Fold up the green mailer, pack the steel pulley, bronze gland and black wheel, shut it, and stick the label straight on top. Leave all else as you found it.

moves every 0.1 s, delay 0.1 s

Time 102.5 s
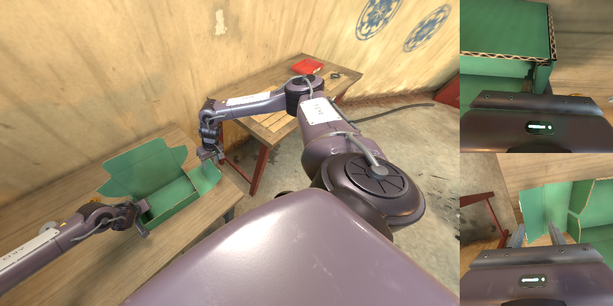C553 R475657350489599492421486440050e549561343 L401674303471588538420500439013e384575219 E462553

R508503524504502512460
R517507544507504523460
R518517537504504523460
R509528521499503518500
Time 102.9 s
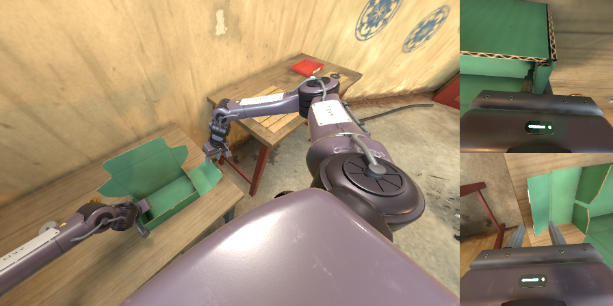C553 R479659359473596497423476441050e562562340 L401674303471588538421500439013e384575219 E462553

R501535509496501514500
R496534500494500511461e493517499
R488521491492500511500
R480507484492501512500
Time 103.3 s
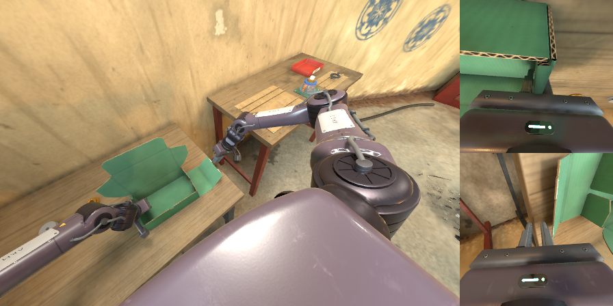C553 R480673364452587492429456445010e566569338 L401674303471588538420501439013e384575219 E462553

R478500482494501508500
R478497482
R478494483
R480491484502500499520
